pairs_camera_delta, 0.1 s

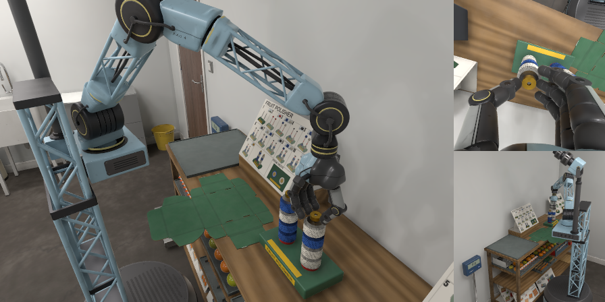R 239 163 762, 4 89 45, -60 -34 72, 28, tips 0 -27 175, 30 24 178, 0 23 178, -30 23 178. Base. Camera 740, -5 -89 -45

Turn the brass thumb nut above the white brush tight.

position x=+0 y=+1 z=-1 rotation rx=+0.3 ry=+5.5 rz=+2.8 grip=-8 thumb thumb_x=+0 thumb_y=+4 thumb_z=+0 index index_x=+0 index_y=-4 index_z=+0 middle middle_x=+0 middle_y=-3 middle_z=+0 ring ring_x=+0 ring_y=-5 ring_z=+0 | base forward=+0 left=+0 turn_left=+0.0
